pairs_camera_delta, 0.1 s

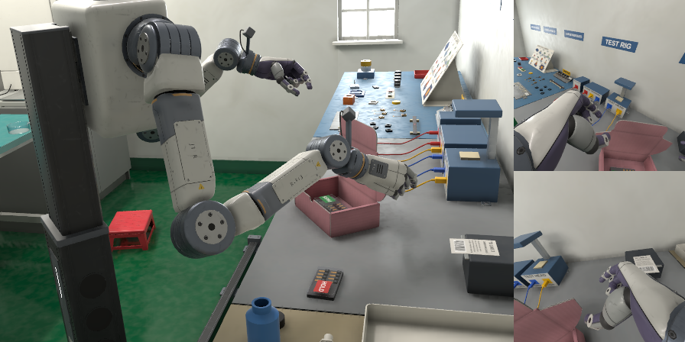R 314 25 1303, 36 34 87, 90 10 -41, 46, tips 15 5 124, 15 88 125, 7 44 74, -10 40 66, -22 39 59. L 121 -223 1542, 61 75 -26, -74 42 -53, 19, tips 15 -23 124, 15 -71 125, 6 -43 75, -10 -40 67, -21 -39 60. Base. Camera 657, -6 -93 -35

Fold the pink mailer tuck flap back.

R: position x=+0 y=+0 z=+0 rotation rx=+0.0 ry=-0.1 rz=+0.0 grip=+1 thumb thumb_x=+0 thumb_y=+0 thumb_z=+0 index index_x=+0 index_y=+0 index_z=+0 middle middle_x=+0 middle_y=+0 middle_z=+0 ring ring_x=+0 ring_y=+0 ring_z=+0 little little_x=+0 little_y=+0 little_z=+0 | L: position x=+41 y=+16 z=-36 rotation rx=+8.1 ry=+2.9 rz=+4.0 grip=+1 thumb thumb_x=+0 thumb_y=+0 thumb_z=+0 index index_x=+0 index_y=+0 index_z=+0 middle middle_x=+0 middle_y=+0 middle_z=+0 ring ring_x=+0 ring_y=+0 ring_z=+0 little little_x=+0 little_y=+0 little_z=+0 | base forward=+0 left=+0 turn_left=+0.0
